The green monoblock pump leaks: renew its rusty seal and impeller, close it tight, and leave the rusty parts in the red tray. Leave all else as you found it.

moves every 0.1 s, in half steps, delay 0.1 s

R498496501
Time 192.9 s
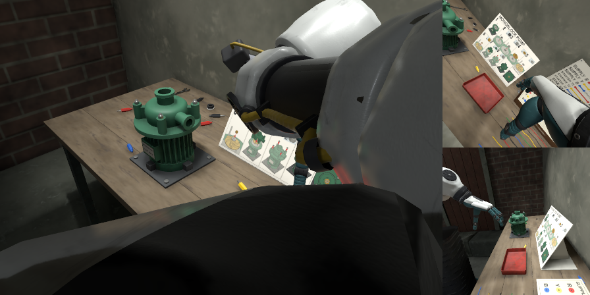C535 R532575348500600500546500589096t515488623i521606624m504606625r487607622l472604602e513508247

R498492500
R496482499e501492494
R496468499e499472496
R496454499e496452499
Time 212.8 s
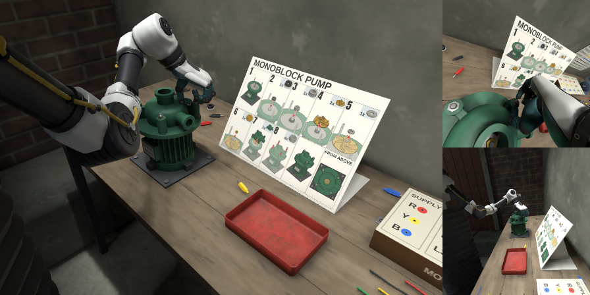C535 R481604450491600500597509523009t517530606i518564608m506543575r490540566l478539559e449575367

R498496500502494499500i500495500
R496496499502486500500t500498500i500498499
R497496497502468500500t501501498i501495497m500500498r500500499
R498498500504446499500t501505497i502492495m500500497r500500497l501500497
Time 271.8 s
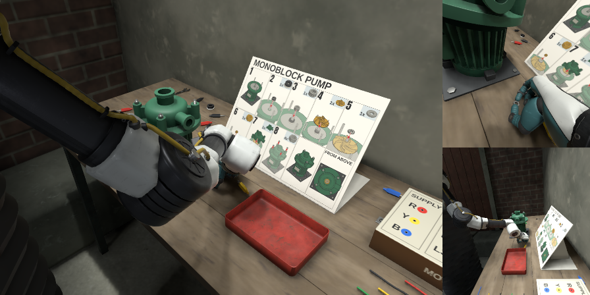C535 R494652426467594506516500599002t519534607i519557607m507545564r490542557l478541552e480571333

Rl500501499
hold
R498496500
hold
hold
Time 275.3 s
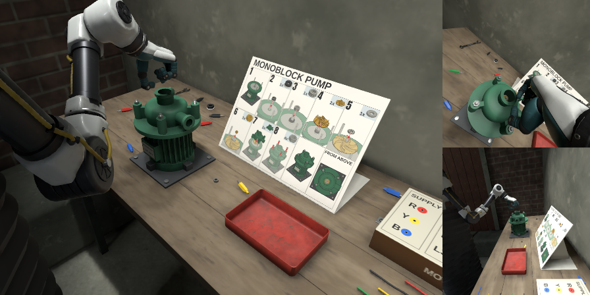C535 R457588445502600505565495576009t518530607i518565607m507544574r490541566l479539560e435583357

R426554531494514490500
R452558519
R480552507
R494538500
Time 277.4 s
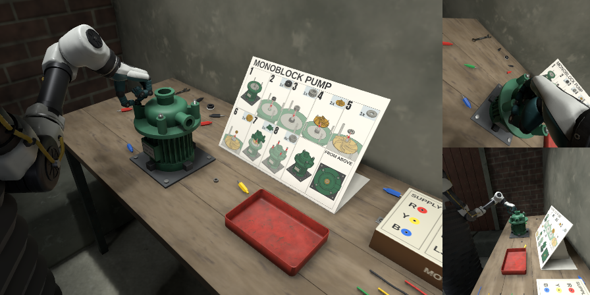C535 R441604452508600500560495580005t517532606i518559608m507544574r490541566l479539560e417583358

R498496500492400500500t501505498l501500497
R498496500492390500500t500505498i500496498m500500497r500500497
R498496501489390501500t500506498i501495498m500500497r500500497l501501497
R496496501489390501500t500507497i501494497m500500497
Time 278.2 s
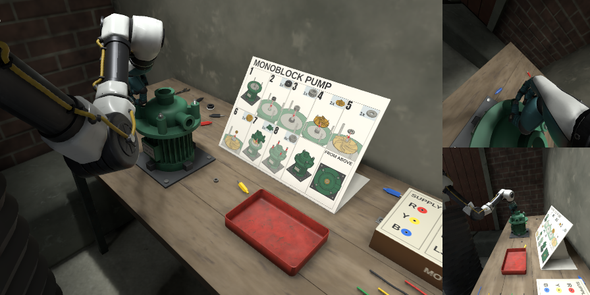C535 R441604452510599500421508561002t519534606i518558607m507544567r491540559l479540553e449577363

R496496499493418502500m500500497
R497498497496464501500t500504498i500496498m500500499r500500499
R499498498500518500500t500500499i499500500m500500502r500499501l500499501
R500498498504566499500t500497501i499503500
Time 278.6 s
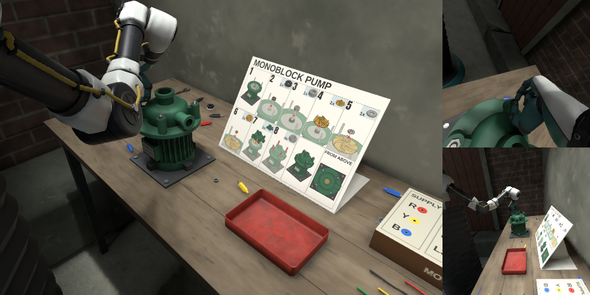C535 R441604453509600500403509522002t519534606i519557607m507544564r491541557l479540552e449569375

R500498498508600500500t500495501i499505500r500500501
R501498496510614500500t500496501
R499496496511616499500t500499499r500500501
R499496498511614499500
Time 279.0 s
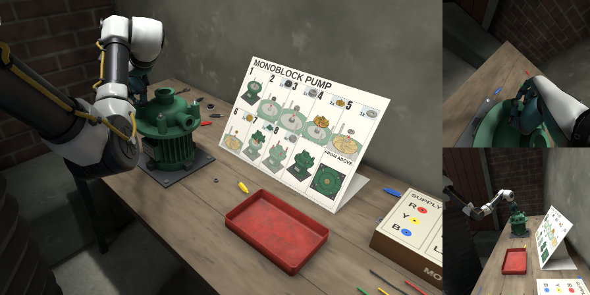C535 R441604452509600499440506580009t519529607i518562607m507544566r491540559l479539553e449578362

R497498497511612499500i500501500m500500504r500500502l500500503
R499498498511610499500t499505500i501496500m499500508r499500507l500500507
R499498498509612498500
R499498498509608498500i500495500m500500504
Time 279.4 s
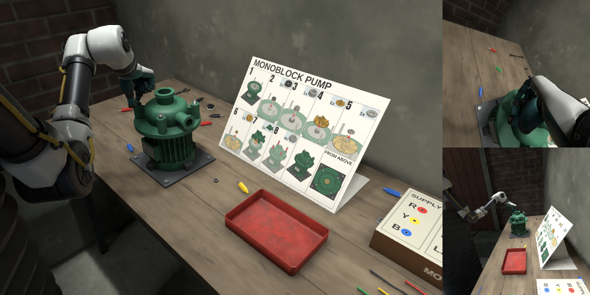C535 R441604452507600500518499598005t518532606i518561608m506543572r490540564l478539558e431584355

R497496497507588496500t500499500i499500500
R496496499505558497500t501502498i500498498m500500499r500500499l501500499
R498498500500506498500t501503498i501497498m500500497r500500497l501500497
R500498500496454499500t501504498i501495498
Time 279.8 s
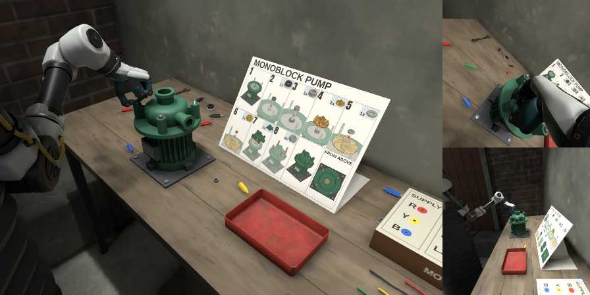C535 R441604452508600500565495576003t518533606i518559607m506543573r490540565l479539559e417583357

R500498498492416498500t500505498m500500497r500500497l500500497
R500498500490396500500t500506498i501495499m500500497r500500497
R500498500490390500500t500507497i501494498m500500497l500500498
R498500500490388500500m500500497r500501497l500501498
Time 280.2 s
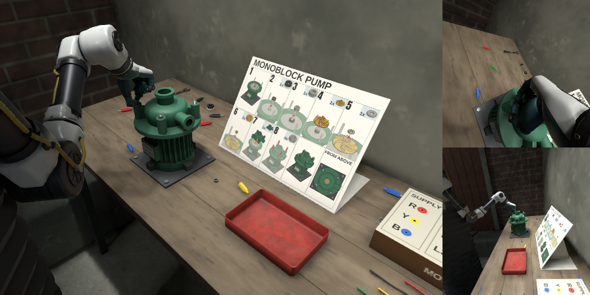C535 R441603452509600500509500600002t518533606i519558607m506544569r490540561l479539556e427584355

R498500500489390501500t500509495i501493497m500500497l501501498
R498500500489388501500
R498500500489384501500t500510495i501492497m500500497r500501498l500501498
R496500499489384501500
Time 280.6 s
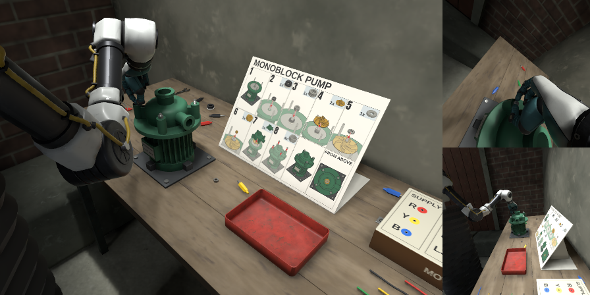C535 R441604452510600500433507574002t518534606i519558607m506544566r490541559l479541553e447579360

R496498499491400502500
R498498500493424502500t500508496i501493497m500501499r500501499l500500499
R498498500498474501500t500504499i500497499
R500498500502526500500t500499500i500501500m500500501r500500501l500500501
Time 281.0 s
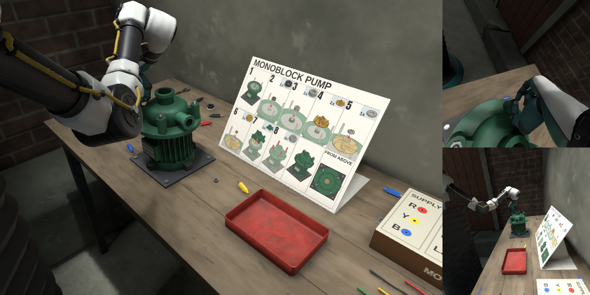C535 R441603452509600500402509520002t519534606i519558607m506544564r490542557l478541552e449570374

R500498498506572500500t500497500i500503500r500499501l500500501
R500500498508602500500t500495500i500504500
R499498496510614500500
R499496498511614499500t500499500i500502500
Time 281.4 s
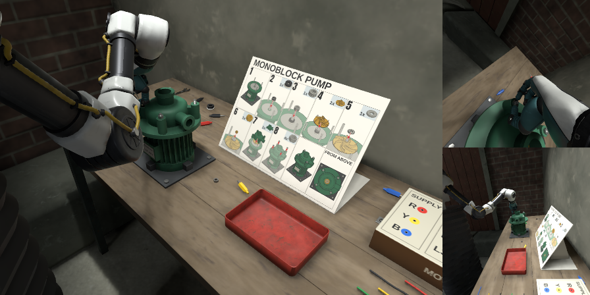C535 R441604453509600499429507570007t519530606i519561607m506544565r490541558l478541552e450576365

R499496498511612499500i500502500m500500501r500500501l501500501
R497496497511610499500t499501500m500499505r500500502l500500502
R499498496511610499500t499505500i500496501m500500509r500499508l501498507
R499498496509612496500m500500508
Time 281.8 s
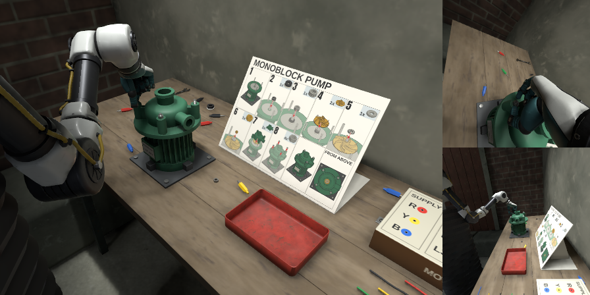C535 R441604452508600500502500600008t518530606i518563607m506543568r490541560l478541554e435584355

R497498497507602496500t500504500i500495500
R496496499507584498500t500500499i500499499
R497496497505558497500t501503498i501496497m500500498r500500498l500500499
R499496498502528499500t501507496i501493496m500500497r500500497l500500497
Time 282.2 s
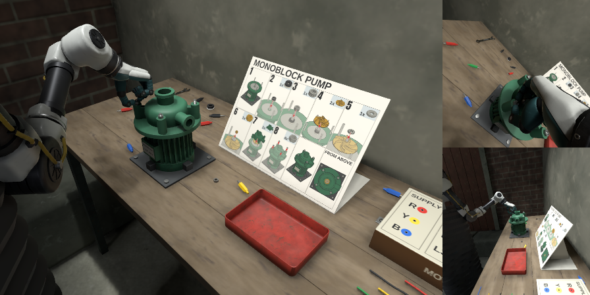C535 R441604452508600500564495577003t517533606i518559608m506543574r490540566l479539560e418583357

R499498498500508498500t501508496i501493496m500500497r500500497l501500497
Rt501509496i501492496m500500497r500500497
Rm500500497r500500497l501501498
R499498498498488500500m500500497r500500497l500500498
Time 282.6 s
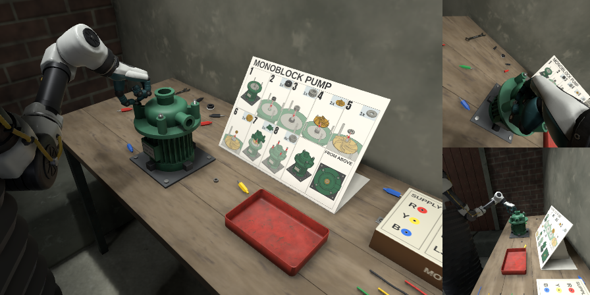C535 R441603452509600500569494572002t518534606i518558607m506543570r490540562l479539556e416582358

R498498500496464501500m500500497r500500497l500500498
R498498500494436500500m500500497r500500497l500500498
R500500500494410500500
R500500500492396500500m500500497r500501498l500501498
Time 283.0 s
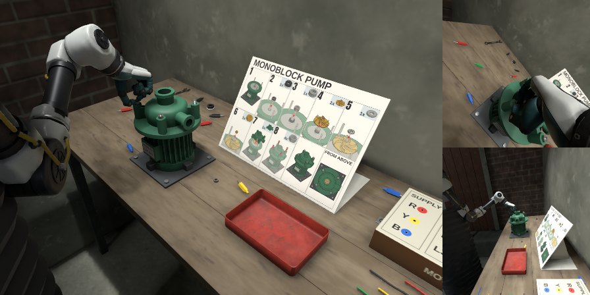C535 R441603452509600499542497591002t518534606i518558607m507543566r490540559l479540554e420584356

R498498501490392500500
R498498501489388501500
R496500501491390502500i501492497m500501499r499501499l500501499
R496500499491388502500
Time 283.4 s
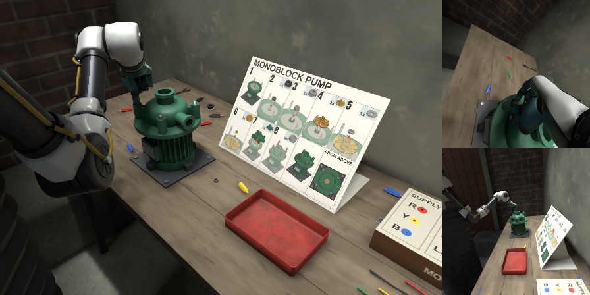C535 R441603452509600499465504594002t518534606i519558607m507544564r491541557l479541552e439583357

R496500499489384501500
R496500499489386501500m500501499r500501499
R496498499491404502500
R496498499493432502500t500507496i501494497
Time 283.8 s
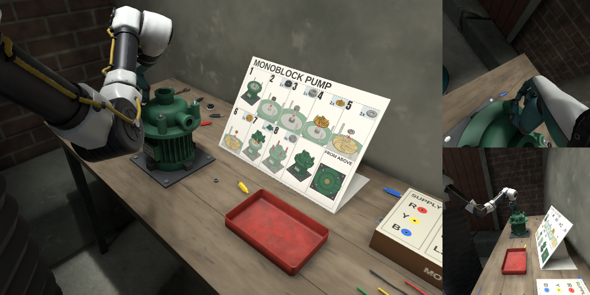C535 R441603452509600500408508538002t518534606i518558607m507545563r490542556l478541551e450573368

R498498500498486501500t500503499i500498499
R500498498502536499500t500499500i500501500m500499501r500499500
R500498498507580498500t500497500i500503500
R500498498508606500500t500495502i500504500
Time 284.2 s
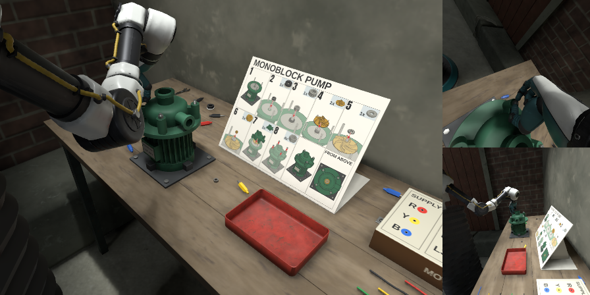C535 R441603453509600500408509538003t518533606i518559607m507545563r490542556l478541551e450571372

R499498496510616500500t500496500
R499496498513616499500t499499499i499503500m500500502r500500502l500499501
R499496498513614499500m500499506r500501504l500499503
R499496498511610499500t500503500i500498501m500499511r500499509l501498507
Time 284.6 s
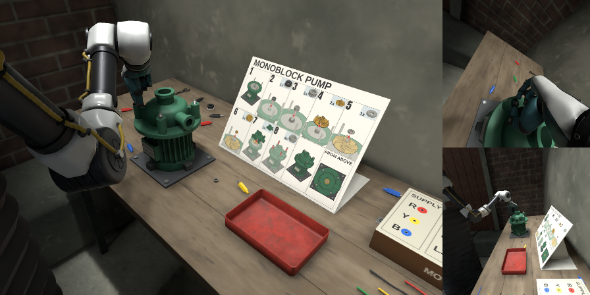C535 R441604452508600499466503594009t518529606i518563607m507544564r490541557l478541552e444581358

R499496498509612498500t500505501i501496501r500499508l501498507
R499496498509614498500t500504500i501495500
R497496497509602496500t500504500i501495500l500500502
R497496497507582496500t500501499i500498499
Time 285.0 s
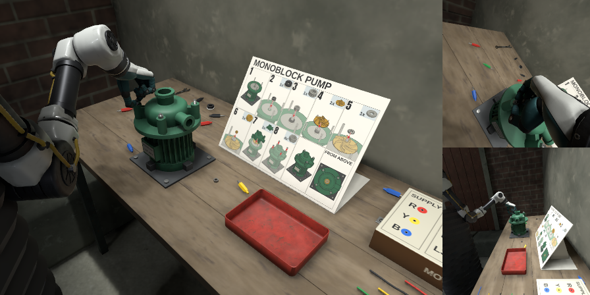C535 R442604452507600499544498590003t517533607i519559608m507543574r490540566l479539559e424584355

R498496500503536497500t501504497i501495497m500500497r500500498l500501498
R498496500499484498500t501507496i501492495r500500497l501500497
R500496498496436499500t501507496m500500497r500500497l501500497
R500496500494406500500t501510496i501491496m500500497r500500497l501500497
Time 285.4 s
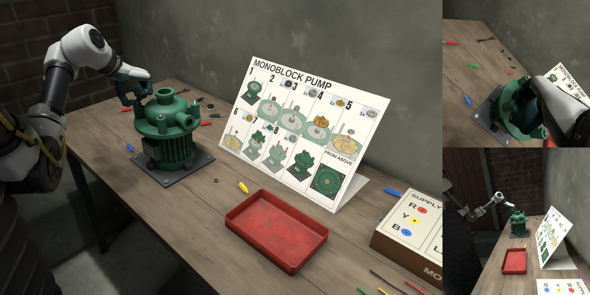C535 R441604452509600499554496584002t518533606i519558607m507543572r490540564l479539557e418583357

R498496500492392500500m500500497r500500497
R498496501490392500500m500500497r500500497l500500498
R496498501489392501500t501510495m500500497r500500497l500500498
R496498499489388501500
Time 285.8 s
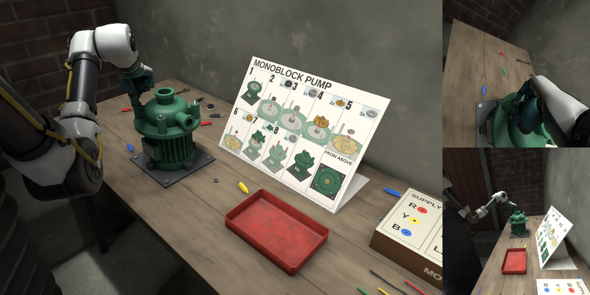C535 R441603452510600499481502598002t518533607i518557607m507543568r490540560l479539554e435584355

R496498499489386501500m500500497r500501497l500501498
R496498499489384501500
R496498499489388501500
R496498499491410502500m500501498r499501499l500501499
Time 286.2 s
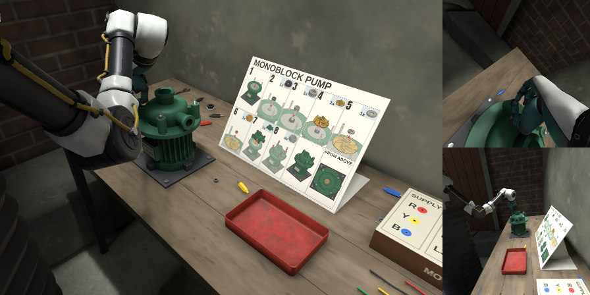C535 R441603453510600500415509551002t518534607i518557607m507543565r490541557l479540552e450576365

R499496498495442503500t500507497i501495498m500501499
R499496498500494502500t500502499i500499499m500500501r501500500l500500501
R500498498504546501500t500498500i500501500r501499501l500499501
R500498498506586500500t500496500i500504500
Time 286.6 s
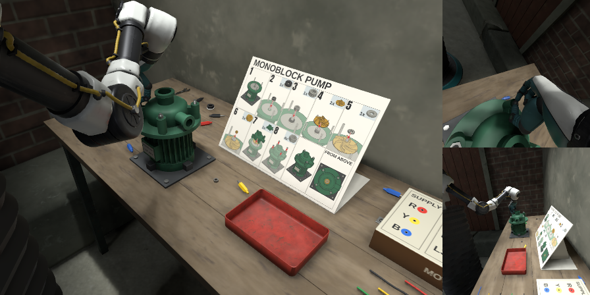C535 R441603453509600500405509528002t518533607i518558607m507544565r491541557l478541552e450570374

R501498496509608498500t500495501i499504500
R499496496511616499500t500497500
R497496497513614499500t500499500i500503500
R496496499513610499500i500502500m500500504r499499502l500500503
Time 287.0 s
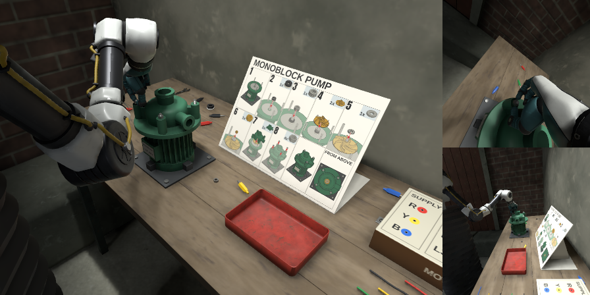C535 R441603452509600499452505587009t518529607i518562608m507544565r491541558l478540552e447579360

R499498498511610499500t500505499i501495500m499500509r499500508l501499507
R499496498509612498500t500506499i500495500
R499498496509612498500i500495500m500500505
R497496497509596496500t500499500i500499500r500500502
